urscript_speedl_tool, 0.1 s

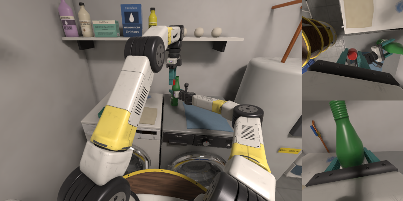R 208 443 986, -21 20 96, 98 0 21, 76. L 128 263 717, 1 100 0, 43 0 90, 34. Camera 579, 0 48 88, 100 0 0

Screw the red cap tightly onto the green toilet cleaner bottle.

speedl(in_tool([0.000, -0.060, -0.146, 0.00, 0.00, 0.00]), a=5) # right
rq_move(102) # right
speedl(in_tool([0.001, -0.003, 0.007, 0.03, -0.06, -0.62]), a=5) # left
rq_move(198) # left
